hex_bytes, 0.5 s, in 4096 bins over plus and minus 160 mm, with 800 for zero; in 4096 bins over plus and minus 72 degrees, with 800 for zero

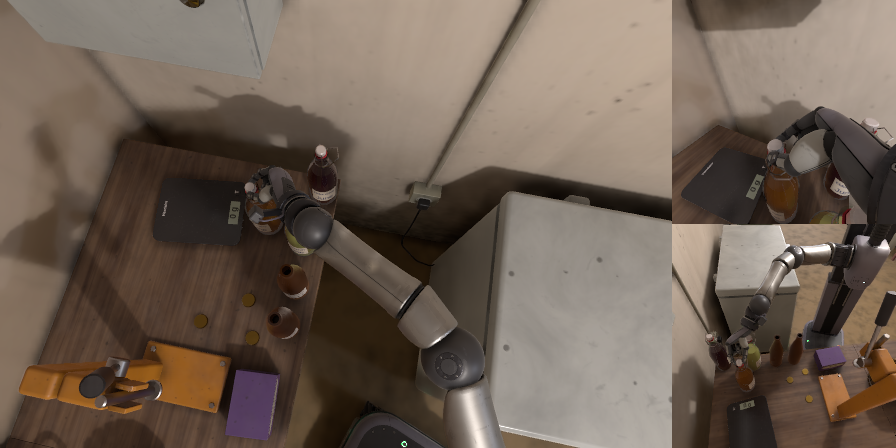R -164 785 308, -76 64 10, 13 1 99, 7, tips 11 25 104, 13 52 105, 6 38 53, -8 36 47. Camera 1037, 0 96 28, 100 0 0

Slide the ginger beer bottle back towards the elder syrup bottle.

7BF8CA799800800800FFF800800800800800800800800800800800800
